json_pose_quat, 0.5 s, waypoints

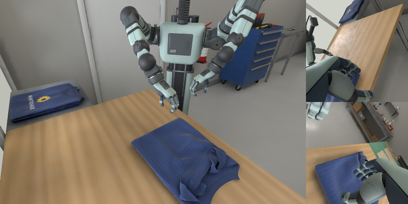R 582 15 129, 0 1 -100, 39 92 1, 45, tips 13 10 105, 17 68 105, 3 68 105, -10 69 103. L 416 142 130, -1 5 -100, -43 90 5, 46, tips 13 -10 105, 18 -68 106, 3 -69 105, -10 -69 102. Base. Camera 1179 97 517, -83 -21 -52, -24 97 0
{"right": {"position": [0.582, 0.015, 0.129], "rotation": [0.003, -0.199, -0.980, -0.007], "gripper": 0.045, "thumb": [0.013, 0.010, 0.105], "index": [0.017, 0.068, 0.105], "middle": [0.003, 0.068, 0.105], "ring": [-0.010, 0.069, 0.103]}, "left": {"position": [0.416, 0.142, 0.130], "rotation": [0.000, 0.218, -0.976, -0.027], "gripper": 0.046, "thumb": [0.013, -0.010, 0.105], "index": [0.018, -0.068, 0.106], "middle": [0.003, -0.069, 0.105], "ring": [-0.010, -0.069, 0.102]}, "base": [0.000, 0.000, 0.000]}

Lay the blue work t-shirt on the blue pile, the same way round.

{"right": {"position": [0.630, -0.037, 0.121], "rotation": [-0.004, -0.252, -0.967, -0.021]}, "left": {"position": [0.461, 0.106, 0.127], "rotation": [-0.001, 0.501, -0.866, -0.008], "ring": [-0.010, -0.068, 0.102]}}
